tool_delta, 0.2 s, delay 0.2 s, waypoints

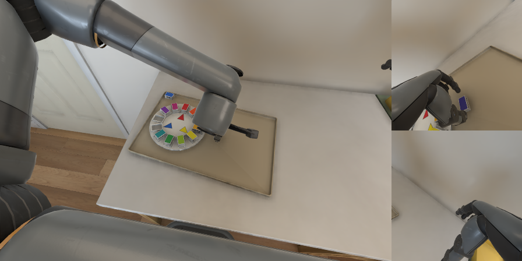R 490 251 320, 0 100 0, 17 0 99, 96, tips 17 -13 122, 29 106 123, 6 107 125, -18 107 121. L 76 450 314, 1 100 0, -22 1 -97, 26, tips 17 -17 123, 26 -76 125, 6 -44 74, -13 -41 66. Camera 1276, 0 82 57, 100 0 0

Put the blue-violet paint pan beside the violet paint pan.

R500500500 L497498520500500502501t501500500i500500500m500500500r500500500
